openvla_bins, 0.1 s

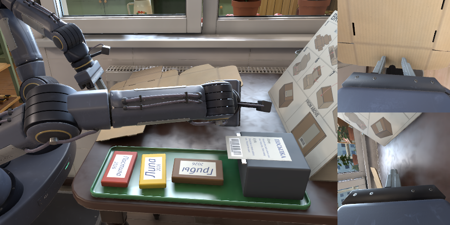R 188 -21 774, 41 1 91, -2 100 0, 0. L -214 -44 937, 40 82 41, -8 48 -87, 45. Base. Camera 410, -3 -88 -48

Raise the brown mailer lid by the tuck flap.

128 124 134 128 128 128 0 128 128 128 128 128 128 103 128 128 128
